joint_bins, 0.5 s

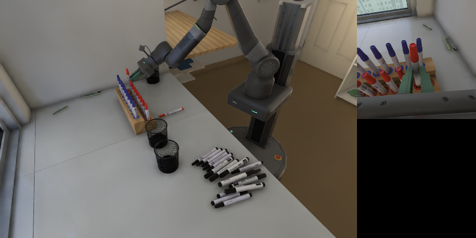R joints 40 43 93 -44 -20 34, 594 -438 950, 79 -35 -50, -41 -91 -1, 12. Torso joints 397. Base. Camera 1084 435 1503, -51 -56 -65, -71 70 -4

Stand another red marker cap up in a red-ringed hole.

128 129 128 130 127 126 0 128 128 128 128
